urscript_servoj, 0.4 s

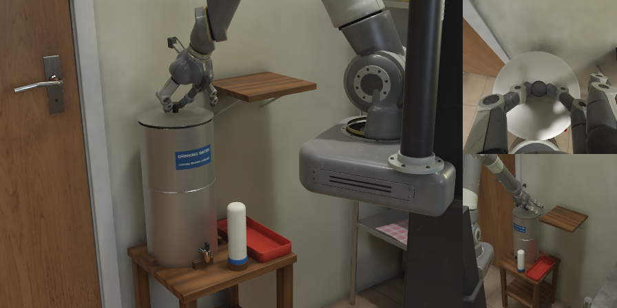R joints -4 23 -18 118 35 5 57, 674 -155 940, 57 -20 -80, -27 -96 4, 24, tips 0 -27 176, 30 103 173, 0 20 178, -30 106 171. Torso joints 707. Base. Camera -351 1169 1356, 51 -80 -32, -84 -53 -3
servoj([-0.0614, 0.4053, -0.3225, 2.0528, 0.6156, 0.0852, 0.9989])
rq_move(215)
set_thumb([0.000, -0.027, 0.176])
set_index([0.030, 0.103, 0.173])
set_middle([0.000, 0.020, 0.178])
set_ring([-0.030, 0.106, 0.171])
set_torso([0.707])
set_base([0.000, 0.000, 0.0000])

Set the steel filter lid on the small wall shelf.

servoj([-0.2772, 0.3371, -0.5837, 2.0215, 0.4876, 0.2500, 1.0615])
rq_move(239)
set_thumb([0.000, -0.003, 0.166])
set_index([0.030, 0.108, 0.169])
set_middle([0.000, -0.016, 0.160])
set_ring([-0.030, 0.097, 0.176])
set_base([0.000, 0.000, -0.0001])
